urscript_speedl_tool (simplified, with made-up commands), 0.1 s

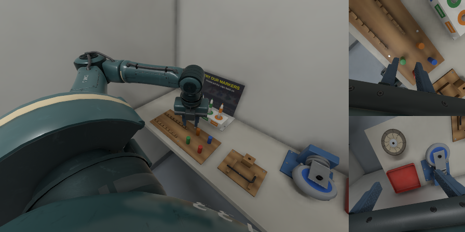R 501 213 56, 0 100 0, -62 0 78, 110. L 64 365 373, 8 98 20, 98 -4 -17, 34. Base. Head 51 41. Camera 479, 0 66 75, 100 0 0

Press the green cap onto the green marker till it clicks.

right: speedl(in_tool([0.000, 0.000, 0.000, 0.00, 0.00, 0.00]), a=5)
right: rq_move(0)
left: speedl(in_tool([-0.050, -0.008, 0.109, 0.14, -0.61, -0.13]), a=5)
left: rq_move(177)
set_base([0.000, 0.000, 0.00])
set_head([0.00, 0.00])
